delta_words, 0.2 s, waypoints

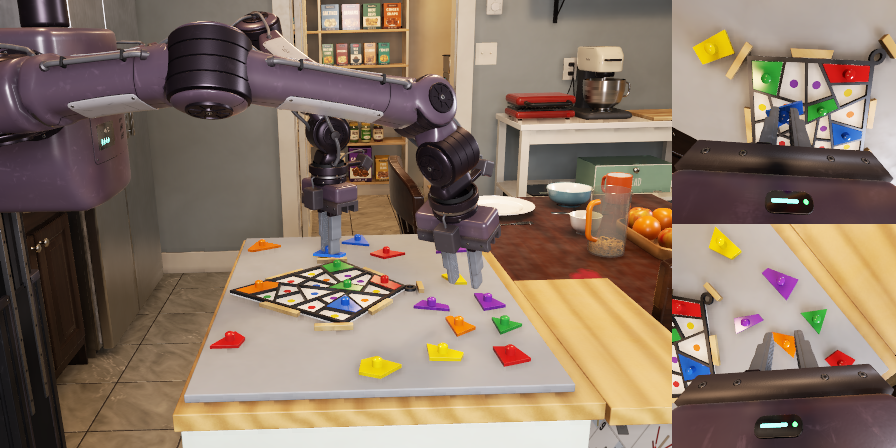R 187 352 905, 20 94 27, 81 0 -59, 27. L -19 365 1107, 0 100 0, 59 0 -81, 13. Base. Camera 443, -1 28 96, 100 2 0

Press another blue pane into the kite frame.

R right 29 down 7 near 34 tipaway 1 cw 8 tipright 1 L left 22 down 9 near 32 cw 3 close 13 B500500500
